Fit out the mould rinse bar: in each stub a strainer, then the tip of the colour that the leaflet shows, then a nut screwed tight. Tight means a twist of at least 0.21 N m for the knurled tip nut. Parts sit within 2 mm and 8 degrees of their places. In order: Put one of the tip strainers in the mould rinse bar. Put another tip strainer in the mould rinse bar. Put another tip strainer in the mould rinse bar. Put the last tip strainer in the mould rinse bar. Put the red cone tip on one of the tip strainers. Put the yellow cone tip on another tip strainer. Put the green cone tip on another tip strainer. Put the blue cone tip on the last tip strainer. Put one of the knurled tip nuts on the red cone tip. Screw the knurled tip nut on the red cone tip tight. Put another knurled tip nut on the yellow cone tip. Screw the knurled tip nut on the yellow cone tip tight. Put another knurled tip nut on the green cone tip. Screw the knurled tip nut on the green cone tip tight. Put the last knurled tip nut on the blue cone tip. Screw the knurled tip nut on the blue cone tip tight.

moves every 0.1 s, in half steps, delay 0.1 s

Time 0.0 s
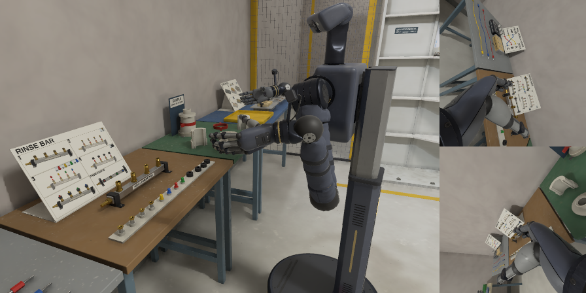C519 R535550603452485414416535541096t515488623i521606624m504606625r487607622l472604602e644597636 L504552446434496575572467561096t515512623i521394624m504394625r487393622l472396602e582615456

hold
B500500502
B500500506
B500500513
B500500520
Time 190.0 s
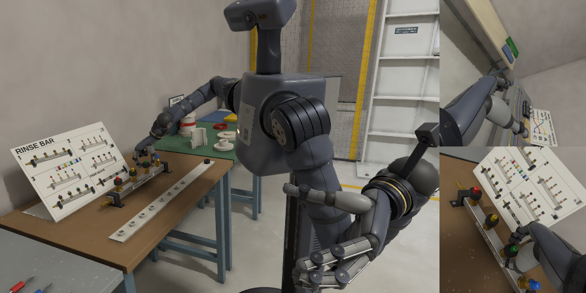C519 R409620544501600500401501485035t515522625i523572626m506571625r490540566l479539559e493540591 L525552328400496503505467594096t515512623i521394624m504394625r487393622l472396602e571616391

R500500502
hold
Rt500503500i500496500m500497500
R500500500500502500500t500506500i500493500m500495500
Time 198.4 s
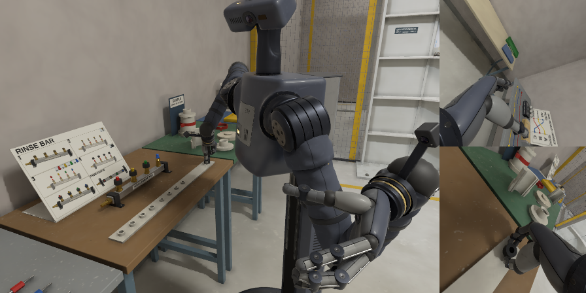C519 R476636593500600500499500600029t515523624i523566625m506567625r490540566l479539560e518524592 L524552328400496503504467594096t515512623i521394624m504394625r487393622l472396602e571616390

Rt500499500i500495500m500495500
R500498500t500504499i500499499m500499499r500500499
R500484500t501513497i499496498m500496498r500500497l500500498
R500466500500498500500t502522495i499493498m500493497l501500497
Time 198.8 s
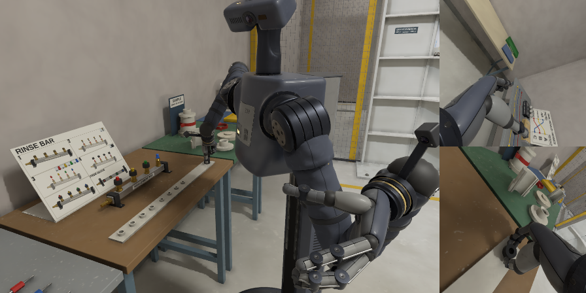C519 R475635593500600500499500600027t515523624i524564625m506565625r490540566l479539560e518524592 L524552328400496503504467594096t515512623i521394624m504394625r487393622l472396602e571616390

R502444498500490500500t502521495i499491498m500491497r500500497
R498428498500478500500i499489497m499490496r500500497l501501497e558450480
R483418492500460500500m499489496r500500497e564444473
R464418486500444500500r500500497l500500498e554442469
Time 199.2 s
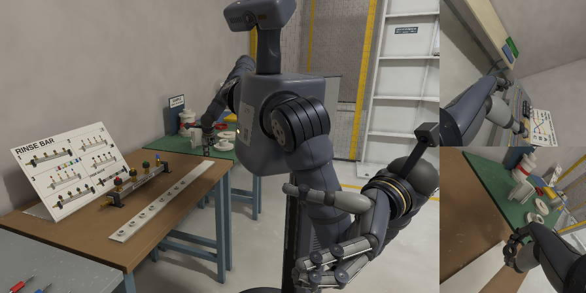C519 R475623593500600500488500599024t516526624i524564625m506565625r490540562l479540556e526517590 L524552328400496503504467594096t515512623i521394624m504394625r487393622l472396602e571616391

R440436476500438500500r500500497l500500498e523458479
R419458469500436500500e494478492
R406478464500436500500t501520494r500501497l500501498
R402490463500436500500
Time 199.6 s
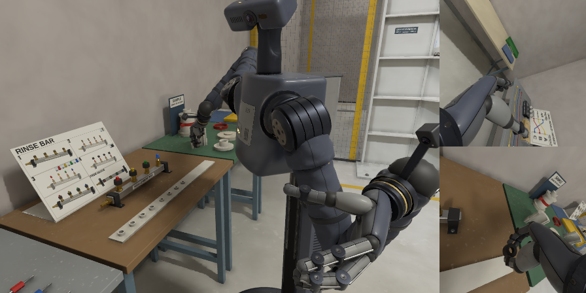C519 R461610588500600500445500584024t515526624i524564625m506565625r490540559l479540553e532508586 L525552327400496503504466594096t515512623i521394624m504394625r487393622l472396602e570616391

R404494462500436502500
R404492462498436502500r499501499l500501499
R404492462498436502500
R404496462500436502500
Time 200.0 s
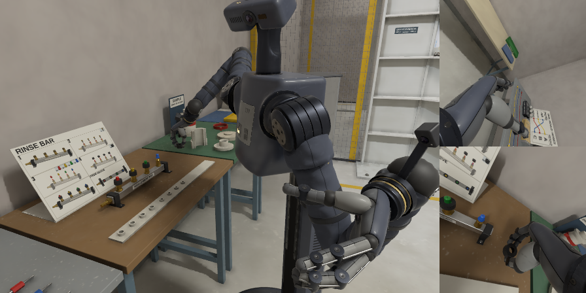C519 R441609579501600500413500549024t515526624i524564625m506565625r490542557l478541552e522508588 L525552328400496503504467594096t515512623i521394624m504394625r487393622l472396602e570616391

R408500465500436502500t502520494r500501499
R415502468500440500500e427504498
R434504475500456500500e441506497
R455504482500474502500
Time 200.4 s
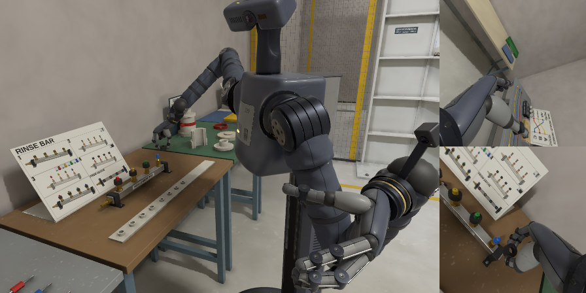C519 R422609572501600500400500507024t515526624i524564625m506565625r490542556l478541551e507509588 L524552328400496503504467594096t515512623i521394624m504394625r487393622l472396602e571616391

R477502491500488502500
R492500498
hold
hold
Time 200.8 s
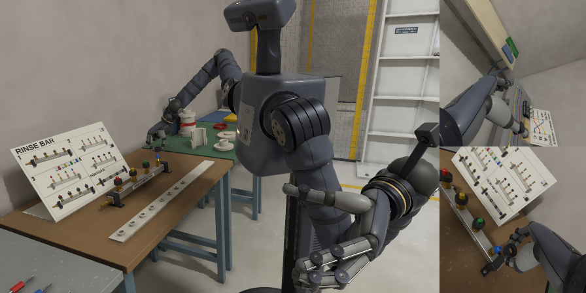C519 R418609570500600500400500499024t515526624i524564625m506565625r490543556l478541551e501509587 L525552328400496503504467594096t515512623i521394624m504394625r487393622l472396602e571616390

hold
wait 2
R500500490498498500500
R500500482
R499502477500500498500
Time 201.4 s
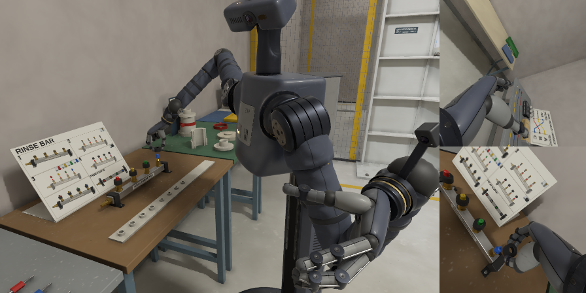C519 R418609569500600499400500498024t515526624i524564625m506565625r490543556l478541551e501509587 L525552328400496503504467594096t515512623i521394624m504394625r487393622l472396602e571616390

R499504477
R500508484
R500512492498500500500
R500518498
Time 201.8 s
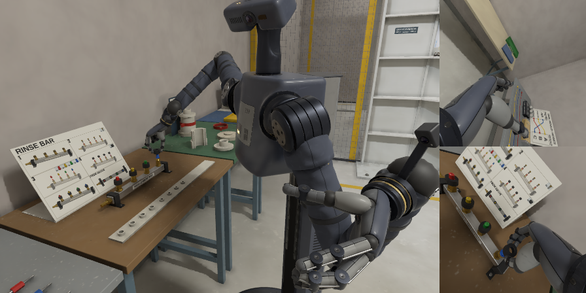C519 R418610565501600500400501498024t515526624i524564625m506565625r490543556l478541551e501512588 L525552328400496503504467594096t515512623i521394624m504394625r487393622l472396602e571616390

R500522500
R500522498
R500520500t503520494i498489496r500501500
R500516500
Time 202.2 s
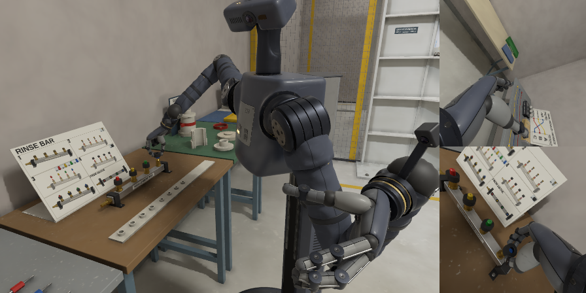C519 R418615565501600499400501498024t515526624i524564625m506565625r490543556l478541551e500516589 L524552328400496503504467594096t515512623i521394624m504394625r487393622l472396602e571616390

R500512500
R500510500
R500508500
R500506500500506500500
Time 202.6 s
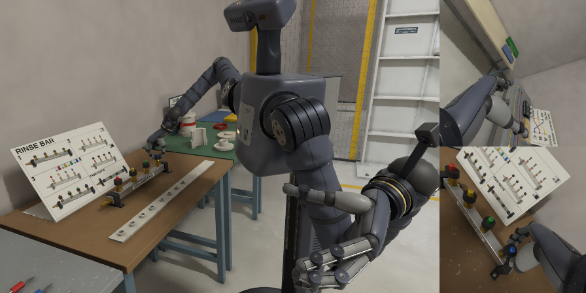C519 R418618565501600499400501498024t515525624i524563625m506564625r490543556l478541551e499518590 L525552328400496503504467594096t515512623i521394624m504394625r487393622l472396602e571616390

R500502500500514500500
R500502500500536498500
R500502500500558498500
R500502500500584500500
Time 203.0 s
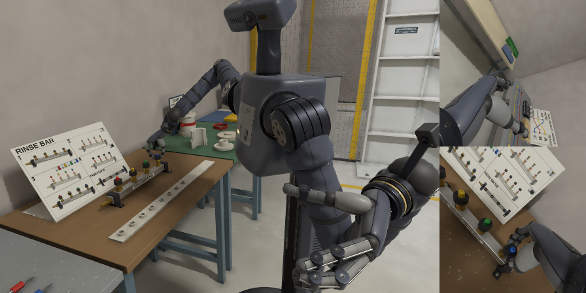C519 R418618565501600499401501517023t515525624i524563625m506564625r490543556l478541551e500521591 L525552328400496503504467594096t515512623i521394624m504394625r487393622l472396602e571616390

R500502500500602500500
R500502500500612500500
R500502500500612500500
R500502500502612498500
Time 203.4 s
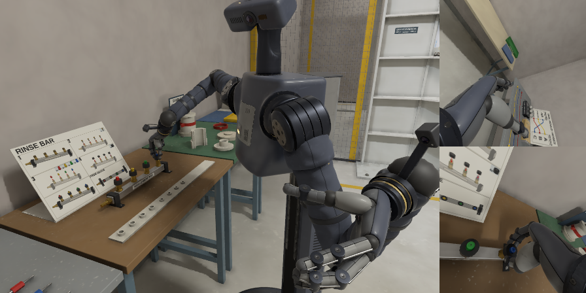C519 R418618565500600498438501579023t515525624i524563625m506564625r490543556l478541551e494533591 L525552328400496503504467594096t515512623i521394624m504394625r487393622l472396602e571616390

R500502500500614498500
R500502500500614498500
R500502498500612498500
R500502498500608498500e445548463
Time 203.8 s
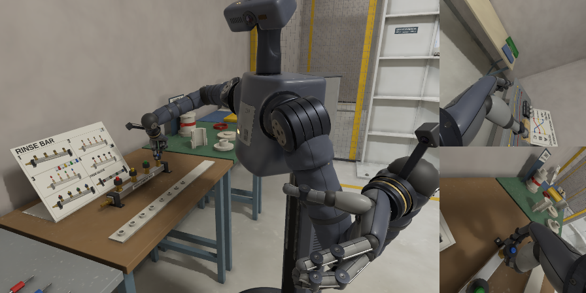C519 R418618566499600499515501599023t514525624i524563625m506564625r490543556l478541551e480550586 L525552328400496503504467594096t515512623i521394624m504394625r487393622l472396602e571616390

R500502498500606500500e448516468
R500502498500606500500e454490475
R500502498500610500500e462488479
R500502498498612500500
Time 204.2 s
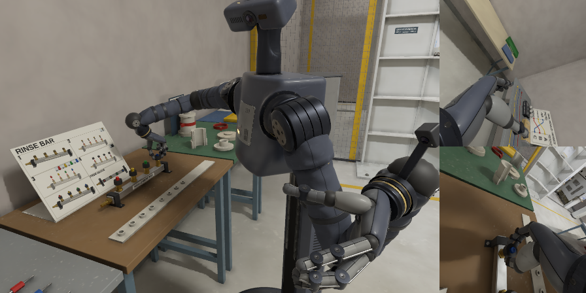C519 R418618565498600500580501560023t514526624i524563625m506565625r490543556l478541551e470554580 L525552328400496503505467594096t515512623i521394624m504394625r487393622l472396602e571616391

R500502498498612500500t505521494i498490497
R498502498498612500500
R498502498500614500500
R498502498500612502500
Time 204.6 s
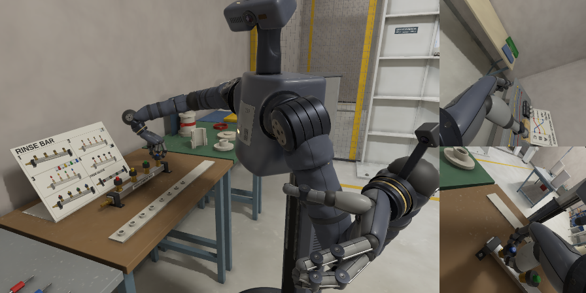C519 R418618565499600501598501482023t516526624i524564625m506564625r490543556l478541551e467555578 L525552328400496503505467594096t515512623i521394624m504394625r487393622l472396602e571616391

R498502498500612502500
R498502500500612502500
R498502500498612502500t501521494m500492497
R498502500498612502500
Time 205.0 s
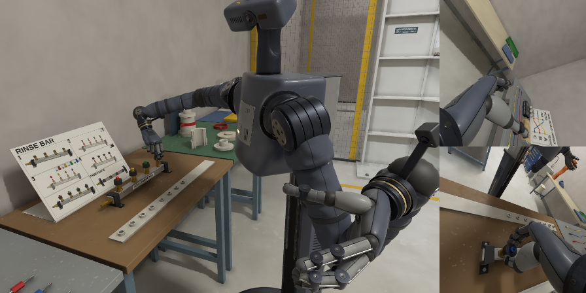C519 R418618565500600502554502416023t517525624i524564625m506564625r490543556l478541551e475552583 L525552328400496503505467594096t515512623i521394624m504394625r487393622l472396602e571616391

R498502500500612502500
R498502500500612500500
R498502500500608500500e565424519
R500502500500574502500
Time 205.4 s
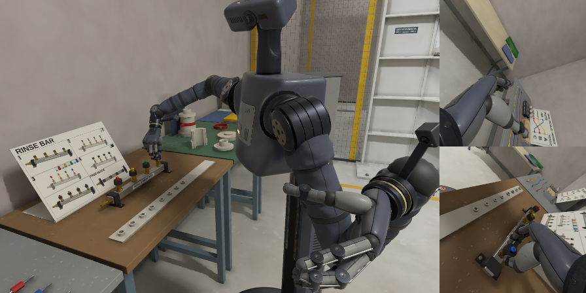C519 R418618565502600501475502403023t516525624i524564625m506564625r490543556l478541551e489539590 L525552328400496503505467594096t515512623i521394624m504394625r487393622l472396602e571616391

R500502500500532502500
hold
hold
R498502500500496502500t502518495i498491498m500493497
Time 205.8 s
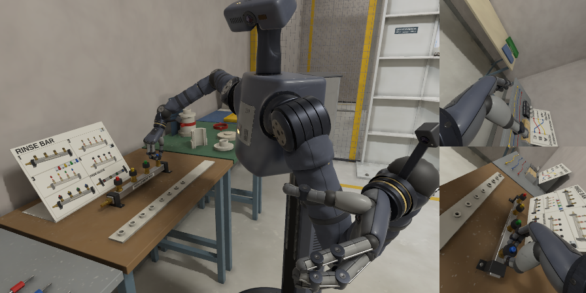C519 R418618565502600501452501412024t516525624i524563625m506564625r490543556l478541551e494532591 L525552328400496503504467594096t515512623i521394624m504394625r487393622l472396602e571616390

R498502500500490500500t501508498i499496499m500497499
R498502500500476500500t500499500i500501500m500501500
R500502500500458500500t500498500i500502500m500502500
R500502500500432500500t499498500i500503500m500503500
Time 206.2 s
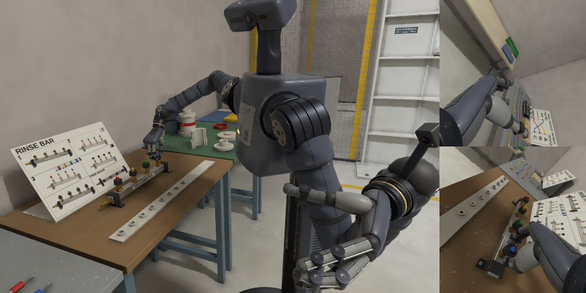C519 R418618565501600500463501407027t516523624i524565625m506565625r490543556l478541551e493534591 L525552328400496503504467594096t515512623i521394624m504394625r487393622l472396602e571616390

R500502500502408500500t499498500i500503500m500503500
R500500500500396500500t499498500
R500500500500394498500t499500500i500503500m500503500r500499502l500499501e432562466
R500500500500394498500t500501500r500500504l500499504
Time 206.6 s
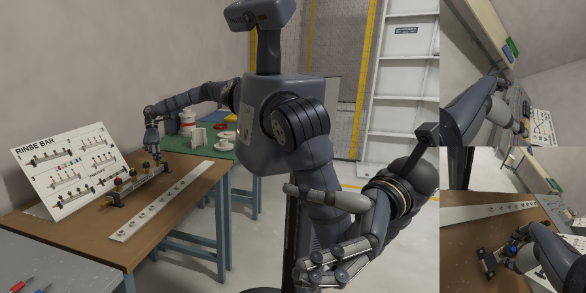C519 R418618565500600501528501404032t515521624i524568625m506569625r490543556l478541551e483545588 L524552328400496503504467594096t515512623i521394624m504394625r487393622l472396602e571616390

R498498500502394500500t500501500i500502500r500499504l500499503
R500498500502394500500m501501500r500497504l501499505
R502498500502392498500i500501500r500498504l501499504
R502498502502392498500r500499505l501499504
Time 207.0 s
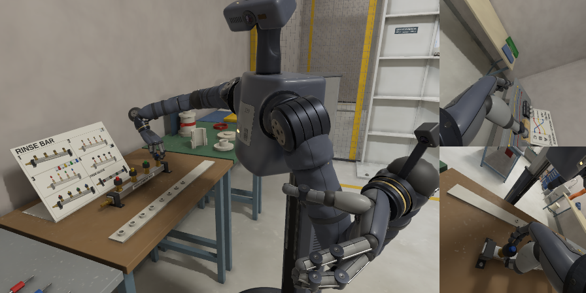C519 R418618565498600501587502451034t515522624i524570625m506571625r490540561l478540556e471554581 L524552328400496503504467594096t515512623i521394624m504394625r487393622l472396602e571616391

R500498502502394498500l500500502
R500500502502394498500l500500501e491488496
R500500500500394498500r500500501
R500498502500394500500
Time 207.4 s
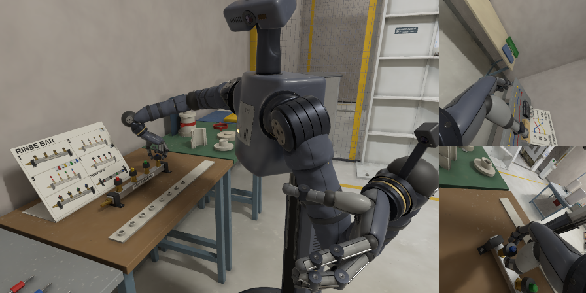C519 R418618565498600500596501526034t515522624i524571625m507571625r490540566l478539559e467554578 L524552328400496503504467594096t515512623i521394624m504394625r487393622l472396602e570616391

R500500502500396500500
R500500500500396500500
R500500500500396500500
R500498500500396500500
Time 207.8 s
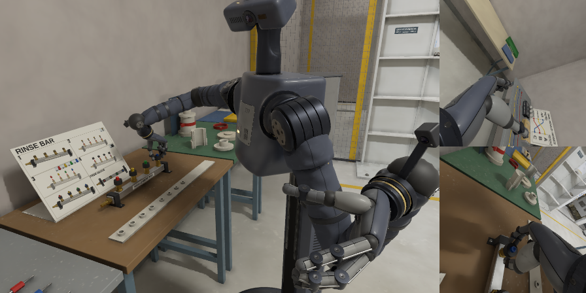C519 R418618565499600499550502586034t515522624i524571625m507571625r490540566l479539559e471551581 L524552328400496503504467594096t515512623i521394624m504394625r487393622l472396602e571616391

R500500500500394500500
R500500500500394500500
R500500502500396500500
R500500500500396500500
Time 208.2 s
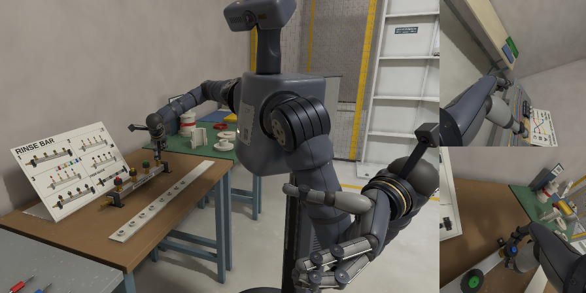C519 R418618565500600499475501597034t515522624i524571625m507571625r490540566l479539559e482544588 L524552328400496503504467594096t515512623i521394624m504394625r487393622l472396602e571616391

R500500500500396500500
R500500500498396502500
R500498500498396502500e564452508
R500498500498406500500
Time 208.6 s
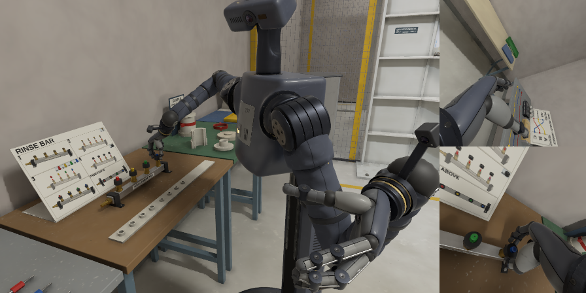C519 R418618565501600499415501552034t515522624i524571625m507571625r490540566l479539559e497534592 L525552328400496503504467594096t515512623i521394624m504394625r487393622l472396602e571616391

R500500502498416500500
R497500503498434502500
R495498503497466503500
hold
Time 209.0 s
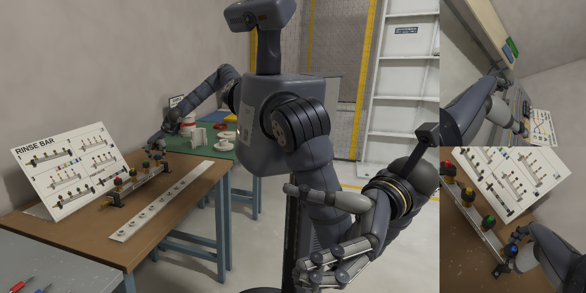C519 R418619565502600500400502499034t515522624i524571625m507571625r490540566l479539559e503526592 L525552328400496503504467594096t515512623i521394624m504394625r487393622l472396602e571616390

R500500502500500500500
hold
R500500500
Rt500505500i500496500m500496500
R498500500498504500500
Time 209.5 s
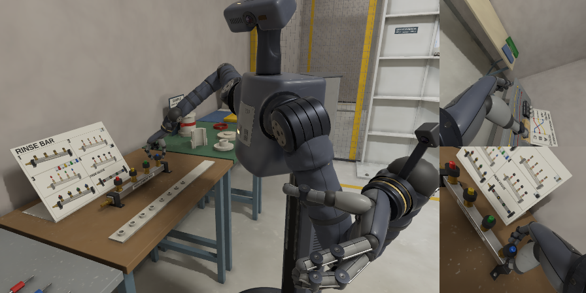C519 R418618565501600500400501498034t515522624i524571625m507571625r490540566l479539559e503526592 L525552328400496503504467594096t515512623i521394624m504394625r487393622l472396602e571616390

R498500500500508500500i500496500m500496500
R500500500500508500500t500499500i500496500m500496500
R500500500500508500500i500496500m500496500
R500500500500508500500i500495500m499500500
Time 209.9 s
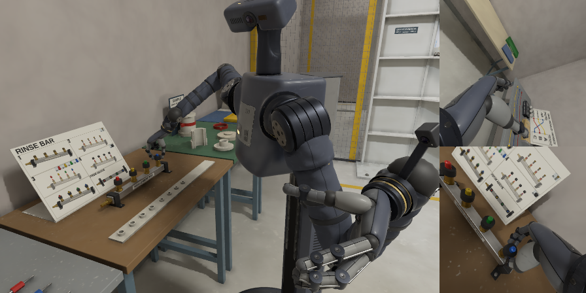C519 R418618565501600499400501502028t515524625i524566625m507566625r490540566l479539559e503526592 L525552328400496503504467594096t515512623i521394624m504394625r487393622l472396602e571616390

R500500500500516500500t501509498i499498499m500498499
R502500500500534500500t502518496i499496498m500495498r500500497l500500498
R502500500500558500500t502519496i499494498m500493498l501500497
R500500500500586500500t502515497r500500497
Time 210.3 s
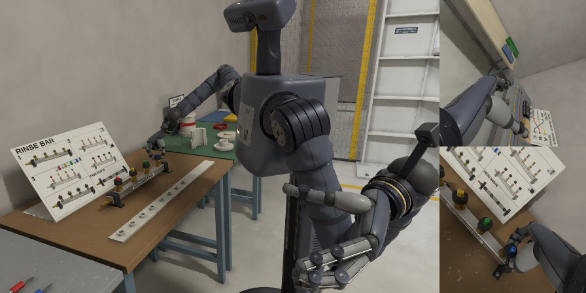C519 R418618565501600499401501516025t515525624i524565625m507565625r490540565l478539559e503528592 L525552328400496503504467594096t515512623i521394624m504394625r487393622l472396602e571616390

R498500500500604500500t502516496i499492498m499492497r500500497l501501497
R498500500502610500500t502518495i498490497m499490496r500500497
R500500500502612500500t503521494i498490497r500500497l500500498
R500500500500614498500r500500497l500500498
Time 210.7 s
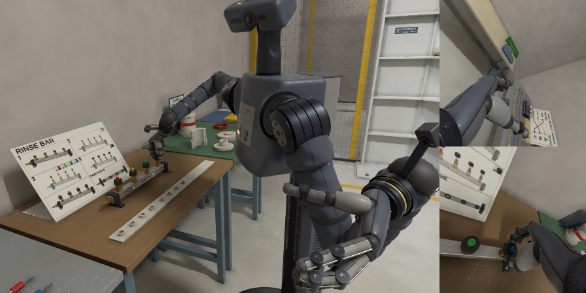C519 R418618565500600498435501576024t514526624i524565625m506565625r490540561l479540555e494536591 L525552328400496503504467594096t515512623i521394624m504394625r487393622l472396602e571616390

R500500500500614498500l500500498
R500500500500612498500r500501498l500501498e426542465
R500500500500612498500
R500500498500612498500
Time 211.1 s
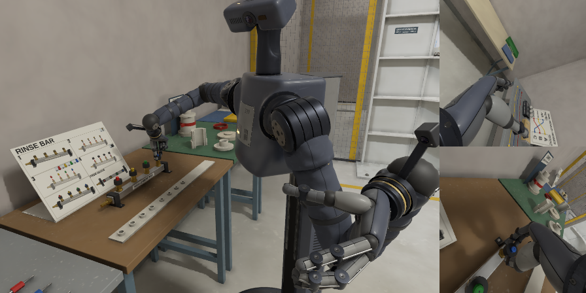C519 R418619565498600499511501599024t514526624i524565625m506565625r490540558l479540552e478547585 L524552328400496503504467594096t515512623i521394624m504394625r487393622l472396602e571616390

R500500498500612500500r499501499l500501499
R500500498498612500500
R500500498498612500500
R500500498498612500500r500501499
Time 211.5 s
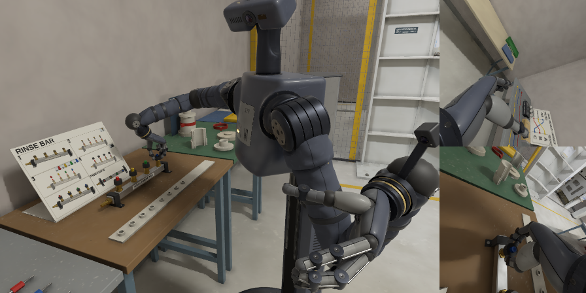C519 R418619565498600500580501560023t514526624i524565625m506565625r490541557l478542551e469553579 L524552328400496503505467594096t515512623i521394624m504394625r487393622l472396602e571616391

R501500496500612500500
R500500498500612500500
R498500498500612500500
R498500498500612502500
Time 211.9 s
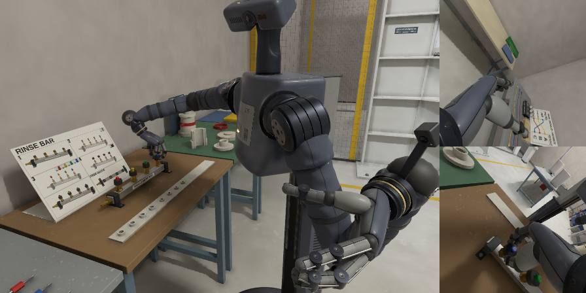C519 R418619565499600501598501481023t515526624i524565625m506565625r490542556l478542551e468555578 L524552328400496503505467594096t515512623i521394624m504394625r487393622l472396602e571616391

R498500498500610502500
R498500498500610500500
R498500498500612500500
R498500498500612502500
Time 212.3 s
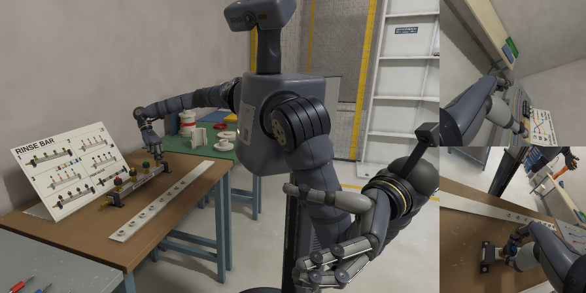C519 R418619565500600502554502416023t516526624i524565625m506565625r490542556l478542551e476552584 L525552328400496503505467594096t515512623i521394624m504394625r487393622l472396602e571616391

R498498498500612502500
R498500500500610502500t500520494r500501500
R498500500498594502500e554434514
R498498500500554502500
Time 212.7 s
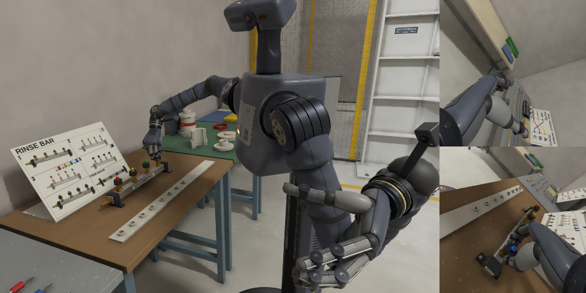C519 R418619565502600502475502403023t516526624i524565625m506564625r490542556l478542551e490537591 L525552328400496503504467594096t515512623i521394624m504394625r487393622l472396602e571616391

hold
hold
hold
R498498500500496502500t502513497i499494498m500495498
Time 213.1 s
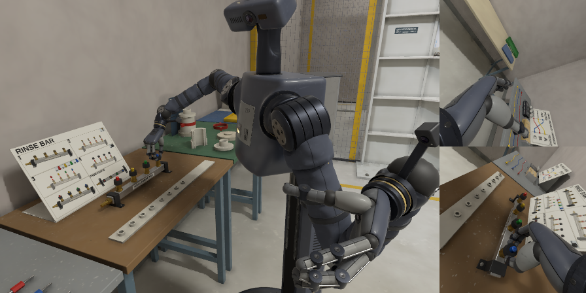C519 R418619565502600501452501412023t514526624i524564625m506565625r490543556l478542551e494532591 L525552328400496503504467594096t515512623i521394624m504394625r487393622l472396602e571616391

R498498500500490502500t500502500i500499500m500499500
R498500500500476500500t500499500i500501500m500501500
R498500498500460500500t499498500i500502500m500503500
R498500498500432500500t499497500i500504500m500504500
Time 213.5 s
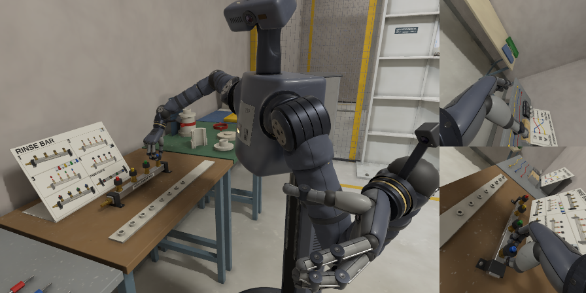C519 R418619565501600500460501409026t515524625i524565625m506565625r490543556l478542551e493534591 L525552328400496503504467594096t515512623i521394624m504394625r487393622l472396602e571616391

R500500500500408500500
R500502500500396500500t499498499m500502500
R500502500502394498500t500500499i500502500m500502500r500499502l500499501
R502500500502392498500r500497503l501498503e433550462
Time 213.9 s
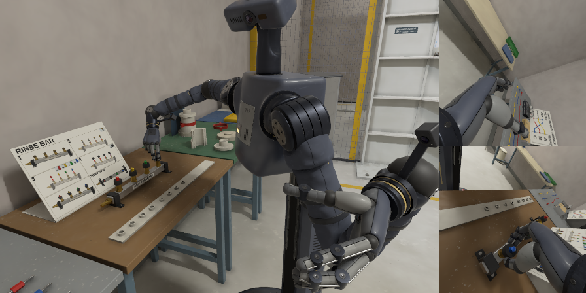C519 R418619565500600500518501402033t514521625i524569625m506569625r490543556l478542551e483545588 L525552328400496503504467594096t515512623i521394624m504394625r487393622l472396602e571616391

R502498500502392498500t501501500r500498506l501498506
R500498502500394498500i500501500m501501500r500499505l500500504
R500500502500394498500r500499503l500500502
R502500502502394498500r500500502l500500502
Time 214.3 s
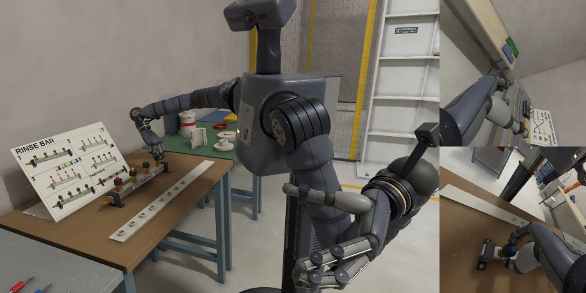C519 R418619565499600501582501443034t515521624i524571625m506571625r490540562l479540556e471554580 L525552328400496503504467594096t515512623i521394624m504394625r487393622l472396602e571616391

R502500500502392498500t500501500r500500502
R502500500502392500500r500500502l500500502
R500500502502394500500r500500502
R500500502502396498500
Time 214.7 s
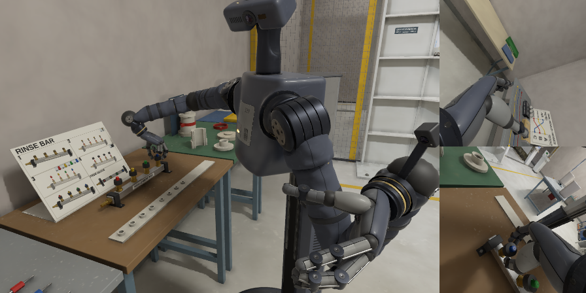C519 R418619565498600500599502517034t515522624i524571625m507571625r490540565l478540558e467555578 L524552328400496503504467594096t515512623i521394624m504394625r487393622l472396602e570616391

R500500502500396498500
R500500500500394500500l501499501
R502500500500394500500
R502500500500396500500
